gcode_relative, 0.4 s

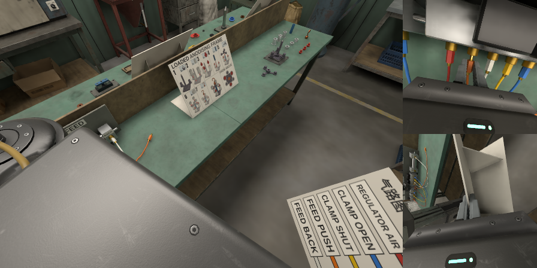R 330 -375 320, 6 62 -79, 53 -69 -50, 3. L -125 687 63, 4 22 -98, 98 -19 0, 15. Base. Head 33 55. Camera 111 39 737, 48 31 -82, 54 -84 0

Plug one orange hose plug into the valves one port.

T1 G91 G1 X0.0 Y0.0 Z0.0 A0.0 B0.0 C0.0 S0.0
T2 G91 G1 X2.7 Y13.9 Z-0.2 A1.1 B-0.1 C0.0 S0.0
